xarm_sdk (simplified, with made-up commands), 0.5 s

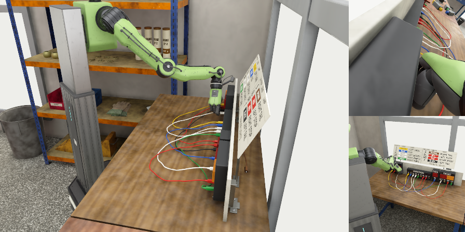R 476 -522 37, 20 0 -98, -81 -56 -17, 0, tips 15 40 106, 19 55 108, 7 45 63, -10 43 55. Base. Camera -520 -1514 697, 52 73 -44, 82 -58 0
arm.set_servo_cartesian([476.1, -522.0, 36.6, -170.3, -6.4, -56.2])
arm.set_gripper_position(0)
arm.move_thumb(15.0, 40.0, 106.2)
arm.move_index(18.7, 54.8, 108.0)
arm.move_middle(6.8, 45.0, 62.7)
arm.move_ring(-9.9, 42.9, 55.5)
base.move(0.0, 0.0, 0.0)

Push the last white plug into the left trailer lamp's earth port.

arm.set_servo_cartesian([475.1, -521.0, 35.7, -170.5, -6.0, -56.2])
arm.set_gripper_position(40)
arm.move_thumb(17.8, 32.1, 106.6)
arm.move_index(18.3, 61.1, 107.6)
arm.move_middle(5.8, 43.5, 74.1)
arm.move_ring(-9.8, 40.7, 65.1)
